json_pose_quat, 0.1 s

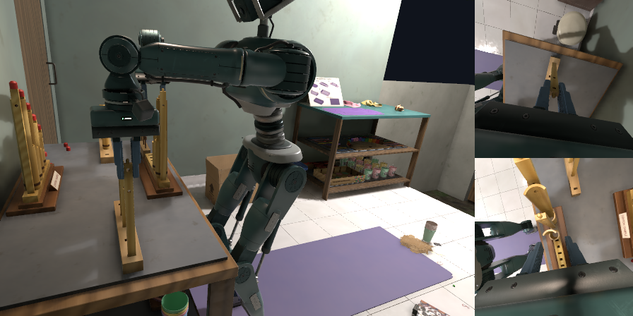R 402 17 272, 0 35 -94, 100 1 0, 43. L 522 445 226, 0 0 -100, 100 3 0, 15. Base. Camera 563 1011 456, -40 -85 -33, -91 40 8
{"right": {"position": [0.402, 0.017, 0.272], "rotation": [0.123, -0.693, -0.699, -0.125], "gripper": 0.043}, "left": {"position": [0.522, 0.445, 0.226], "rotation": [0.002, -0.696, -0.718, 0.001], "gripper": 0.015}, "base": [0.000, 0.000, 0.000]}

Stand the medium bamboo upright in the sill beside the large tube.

{"right": {"position": [0.416, -0.027, 0.272]}, "left": {"position": [0.522, 0.444, 0.226], "gripper": 0.000}}
